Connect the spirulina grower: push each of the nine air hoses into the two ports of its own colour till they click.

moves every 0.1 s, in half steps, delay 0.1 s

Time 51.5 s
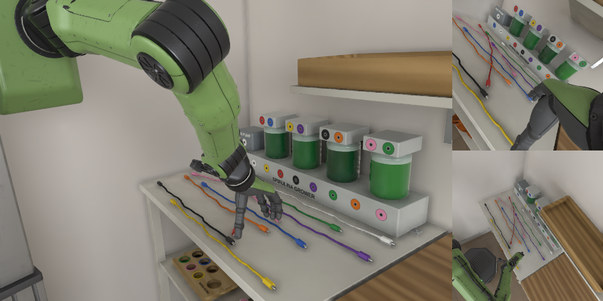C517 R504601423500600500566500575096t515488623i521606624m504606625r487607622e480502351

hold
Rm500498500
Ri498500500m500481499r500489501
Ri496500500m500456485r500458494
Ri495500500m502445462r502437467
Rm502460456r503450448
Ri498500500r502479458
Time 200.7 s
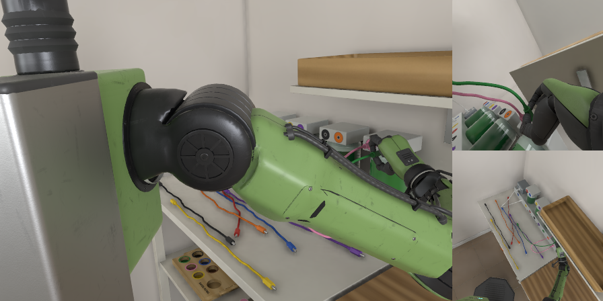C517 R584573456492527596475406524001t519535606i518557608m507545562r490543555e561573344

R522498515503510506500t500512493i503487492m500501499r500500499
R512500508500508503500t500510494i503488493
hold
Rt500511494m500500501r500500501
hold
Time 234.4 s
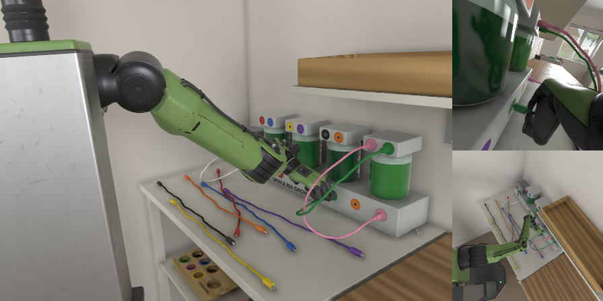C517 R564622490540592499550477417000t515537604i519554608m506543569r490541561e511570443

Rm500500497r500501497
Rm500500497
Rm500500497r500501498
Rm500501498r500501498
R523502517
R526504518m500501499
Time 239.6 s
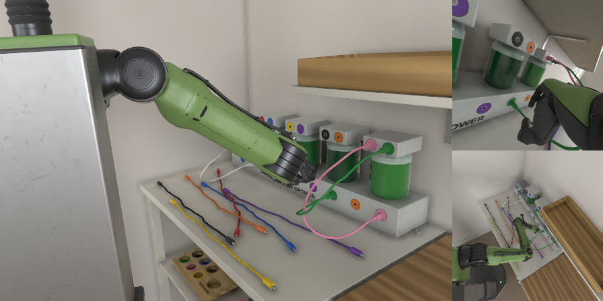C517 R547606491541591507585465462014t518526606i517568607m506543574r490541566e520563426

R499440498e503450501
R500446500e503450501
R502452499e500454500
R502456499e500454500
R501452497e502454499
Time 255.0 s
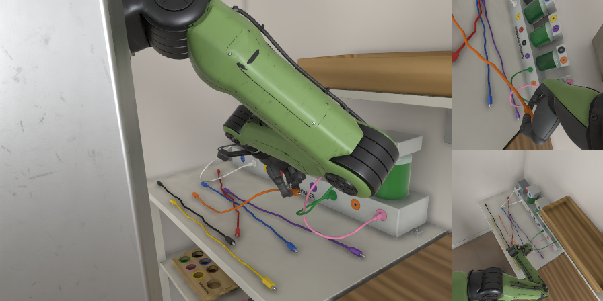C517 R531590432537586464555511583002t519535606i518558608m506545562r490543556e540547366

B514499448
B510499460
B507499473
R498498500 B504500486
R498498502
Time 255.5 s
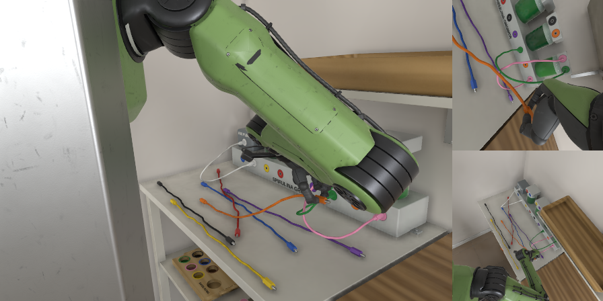C517 R543590421530586459568511572002t519534606i518558608m506545562r490543556e540547354

hold
hold
R500500500
hold
hold
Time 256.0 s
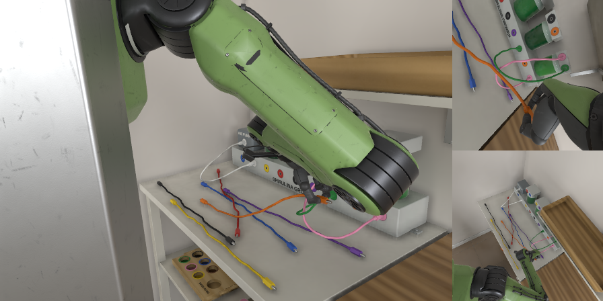C517 R543590421530586458569511572002t519534606i518558608m506545562r490543556e539547354

E503500
E520500
E550501
E584502
E611503
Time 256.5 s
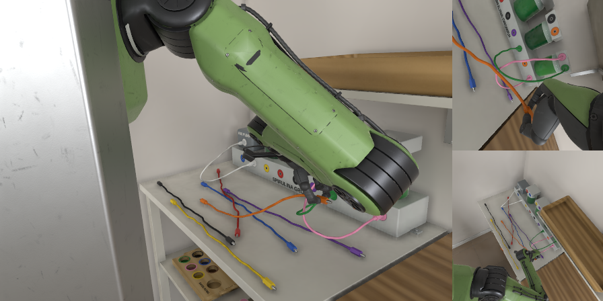C517 R543590421530586458569511572002t519534606i518558608m506545562r490543556e539547354

E624503
E619503
E597503
E562502
hold
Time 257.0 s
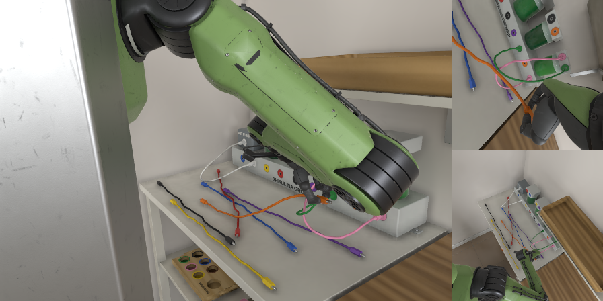C517 R543590421530586458569511572002t519534606i518558608m506545562r490543556e539547354

hold
hold
hold
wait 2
R497498507496494501500
R496496515491486501500
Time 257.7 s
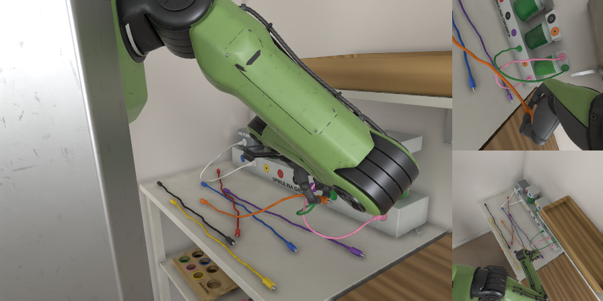C517 R543590421530586458569511572002t519534606i518558608m506545562r490543556e539547354

R494494529484474502500
R491492539480466502500
R485490548478458504500
R481490553478454504500
R479494557478452504500
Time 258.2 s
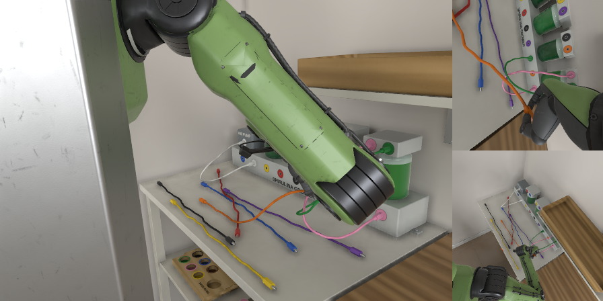C517 R541588429539580455549524584002t519534606i518558608m506545562r490543556e534554361

R480498558478452504500t500514493i503485489
R481500566478450504500t501516491i504483487
R482504572480450502500t501519490i504481486
R487508581482450503500t501521488i504479484
R492512585481450501500t502523486i505477482
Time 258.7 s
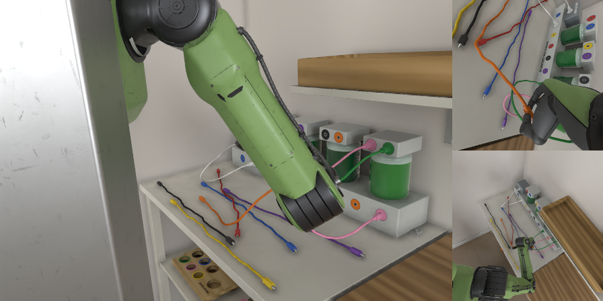C517 R537587446556573461508542590002t519535606i519558608m506545562r490543556e523565377

R503518584480454500500t502524484i506476480
R517524582479458498500t502524485
R535526573478462496500
R553526563477468492500
R569524549482474488500
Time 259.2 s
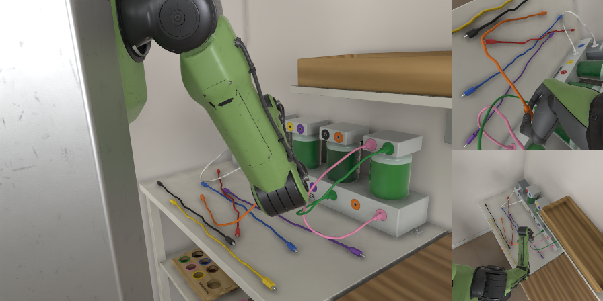C517 R541592468570565472475559576001t519535606i518558608m506545562r490543556e515567396

R577522536485478489500
R576530517485482489500
R570538502484486492500
R555542490485492493500
R541542485486496498500
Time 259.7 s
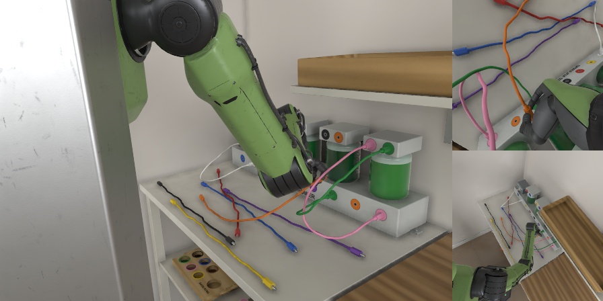C517 R561599476581554476468574560001t519535606i518558608m506545562r490543556e519562405

R533542484487498499500
R527542486488500501500t501520488i505479483r500501499
R523544488490502503500t500516492i504482487m500501499r499501498
R521544492491502504500t499512495i503486490m500501498
R521544495491502504500t499510495i503487491m500500499
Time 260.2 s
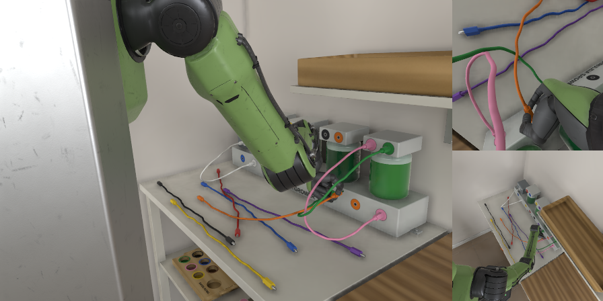C517 R570611472581551471467580550001t519535606i518558608m506546562r490544555e521560407

R521542495493502505500m500499501r500500501
R520532500497502502500t500512494i503486490
R517520503t500512495
R512508506t500511495i503487491
R508502504500500500500
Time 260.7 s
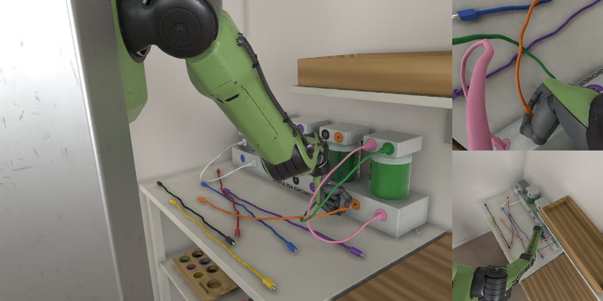C517 R575620471579552467466582547002t518534606i519558608m506545562r489544555e521557413

R503500505
hold
hold
hold
R504498502503494498500
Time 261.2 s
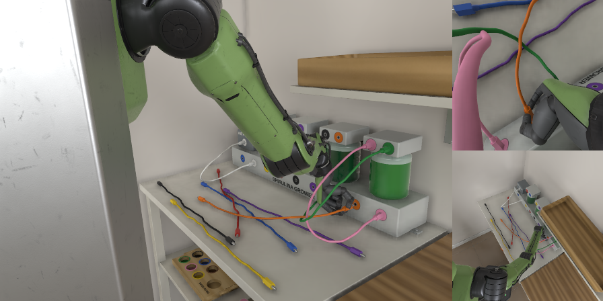C517 R577621471579552467466581547002t518534606i518558608m506545562r489544555e521556415

R508496504504490495500
R509498506
R506500505502498499500
R506500505
R505500504
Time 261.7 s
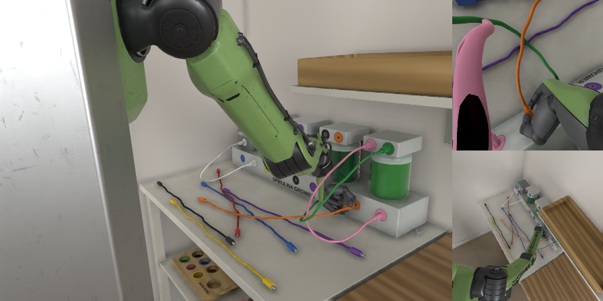C517 R578620473581551471465581547002t518534606i518558608m506545562r489544555e522556414

R506498505
R505500504
R505498504t500512494i503486490
Rt501515493i504483488
R504498502t501518491i504481486
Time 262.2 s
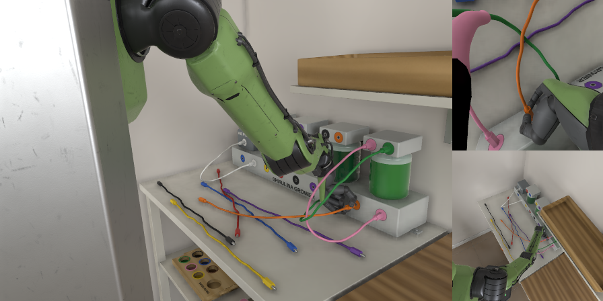C517 R579620473581551471465581547002t519534606i519558608m506545562r489544555e522556415

Rt501520489i504480484
R504498502t502523486i506477481
R509496506t502524485i506476480
R516496508
R520494510
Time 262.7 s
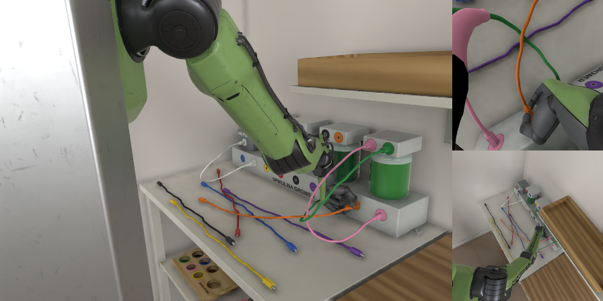C517 R580621473581551471465581546001t519535606i518558608m506545562r489544555e522555416

R520492510
R517492510
R514492510
R509494506t502524484i506476482
R502496503
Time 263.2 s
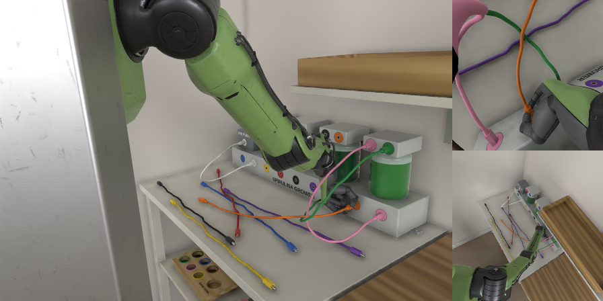C517 R581621474581551471465581546001t519536605i518558608m506545562r489544555e522554418

hold
hold
R500500500500500500500
hold
hold
hold
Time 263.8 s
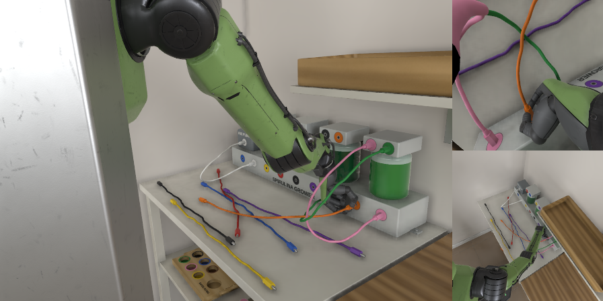C517 R581621474581551472465581546001t519536606i518558608m506545562r489544555e522555417

Rt501522486i505478484
Rt500511495i502489494
Rt500499500i500499500
Rt500498500i500501500
Rt500497500i500503500
Rt500496501i499504499
R500500500t500496502
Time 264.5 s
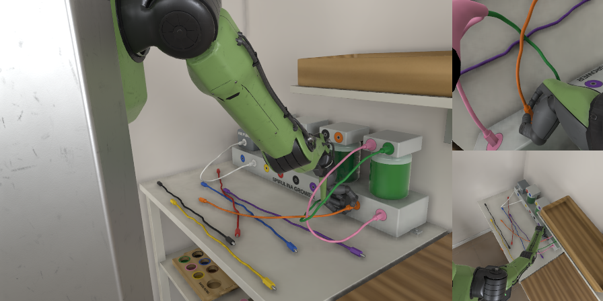C517 R580621474581551472465581546004t519534606i518560609m506545562r489544555e522555417

Rt500498500i500502500
Rt500500499
R491500494502502499500t500501499
R480500490
R473500487503502500500i500501500m500499503r500499502
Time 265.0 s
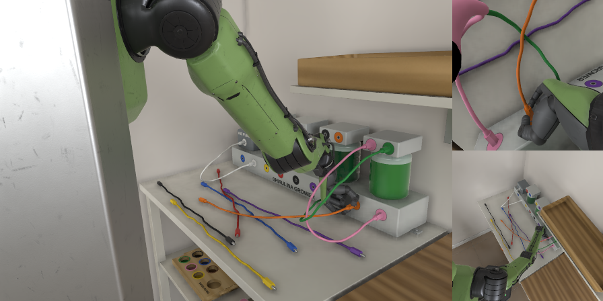C517 R580621473581551472465581547009t519530606i518564608m506545562r489544555e522555416

R476500487t499500500m500499506r501497506
R484500492t499499500r501497506
Rt499499500i500500499m500500506r500498507
R500500500502500499500t499499500m500500506r500499505
hold
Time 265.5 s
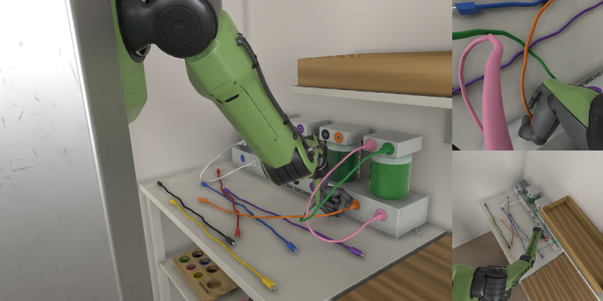C517 R575621471581551471466581548009t518530606i518564608m506544569r490540562e521559411

Rm500500503
Rr500500501
hold
Rt499505500i500495500
R501500502502502499500
R502502503503502500500t500504500i500495500
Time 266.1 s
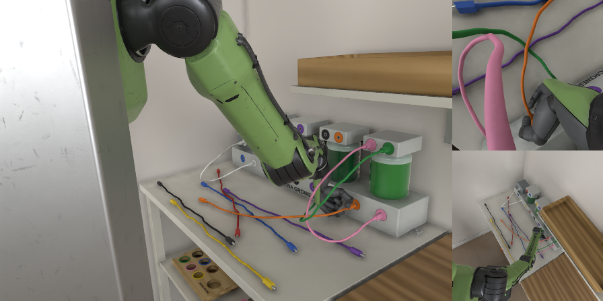C517 R575621471581551472466580549008t518531606i518563608m506544574r490540566e521559410

Ri501495500
R501500502i501495500
Rt500501500i500495500
Rt500503500i500495500
Rt500499500i500499500
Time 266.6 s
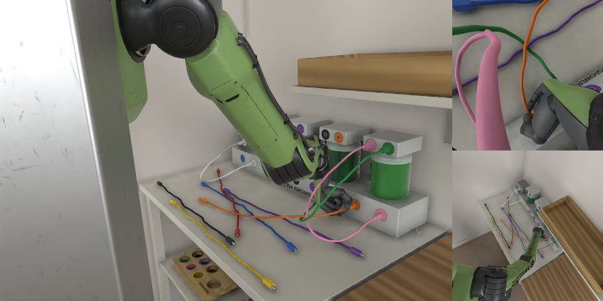C517 R576621472581552472467580550000t518535606i519555608m506544574r490540566e521559411

R504498502t501502498i501497498m500500499r500500499
R509496506t500506497i501494496m500500497r500500497
R514496510t500508497i501492496
R518496512502500499500t500507497m500500497r500500497
R522496514m500500497r500500497
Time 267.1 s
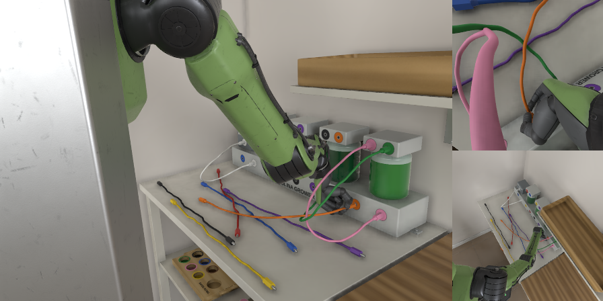C517 R576621472581552471467580550000t518536605i519554607m507544571r490540564e521558412

R526496516m500500497
R528498519m500500497r500500497
R532496521m500500497
R533494523m500500497r500501497
R535494522
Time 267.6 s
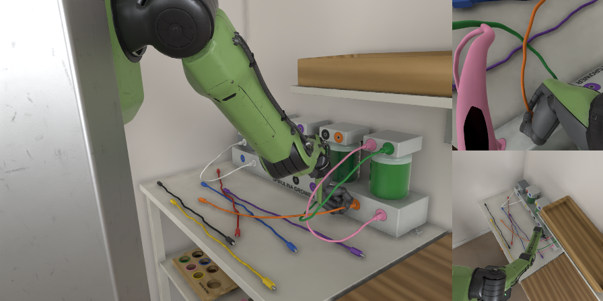C517 R577621472581552471466580549000t519537603i519553606m507544567r490540559e521557414

Rm500500497r500501498
hold
hold
Rm500501499r500501499
R537494520
R538494519
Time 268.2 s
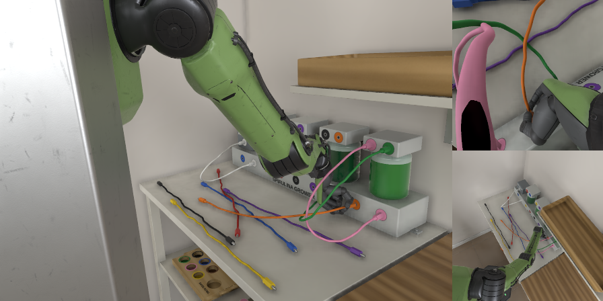C517 R577621472581552472466580549000t519537603i519553605m507545562r490542556e521556414

R540494518
hold
hold
hold
hold
hold
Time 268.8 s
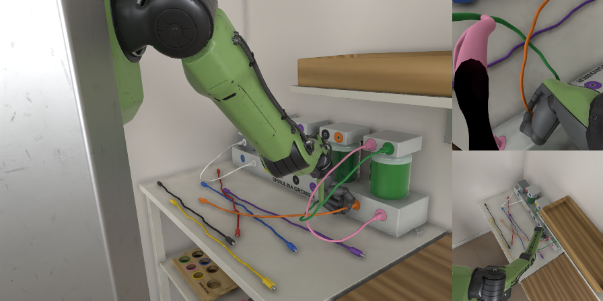C517 R579621472581551471467580549000t519537603i519554605m507545562r490542556e522556414

hold
R511494512
R497494507
R494496502501502502500
R492498499
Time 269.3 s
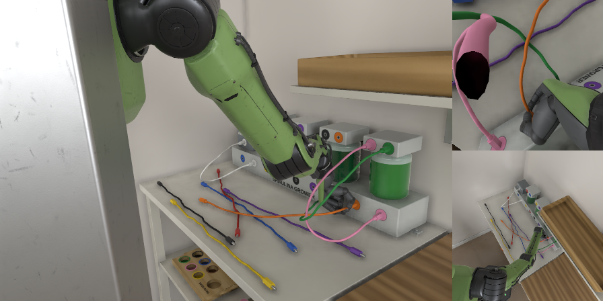C517 R578621472581551472467580550000t519537605i519554607m507545562r490542556e522557412

R492498499
Rt500507497r500501500
R498500501i502492495
R500498503500500500500
R500498503t500504498i501497497m500499503r500499502
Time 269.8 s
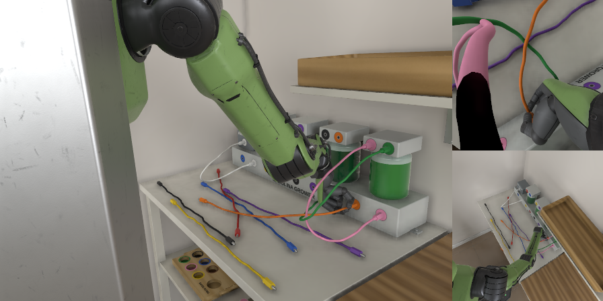C517 R578621472581551471467580550000t518536606i519554608m507545562r490543556e522558412

Rt499497501i498506499m500498507r500499505
Rt499491502i498512500m499500508r500497509
Rt499490502i498512500m499501507
Rm500500506r500499505
Rt500498499m500500502
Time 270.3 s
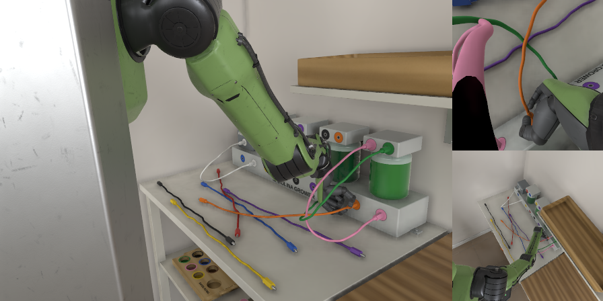C517 R578620473581551472467580550010t517529607i518564608m506544571r490540564e522557412

Rm500500501
R498498501t500500499m500500501
R493488500
R484476502
R470456502
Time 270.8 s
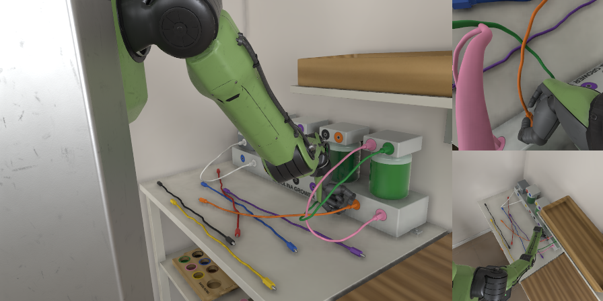C517 R576619473581551472467580550014t517527606i517568608m506544574r490540566e522558412

R457438506
R453434509501500502500
R457438511
R468452510500500503500
R479468508
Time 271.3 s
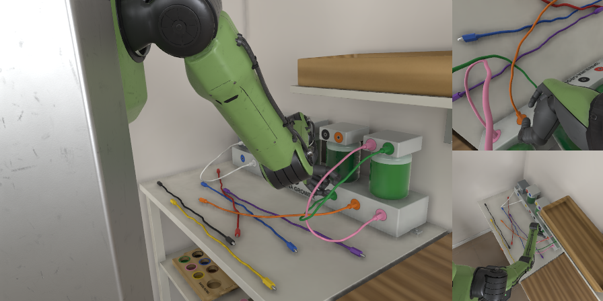C517 R566604475581552472466579551014t517527606i517568608m506544574r490540566e520560409

R491484504
hold
R500500500
hold
R497502500502500499500
R484506499509500499500
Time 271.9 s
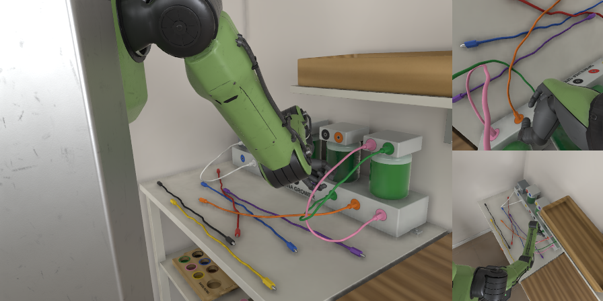C517 R564601476580553472465579550014t517527606i517568608m506544574r490540566e520560410

R469510495519500499500
R449510487528500497500
R436508479534498500500
R426500469542502504500
R420492461543506509500
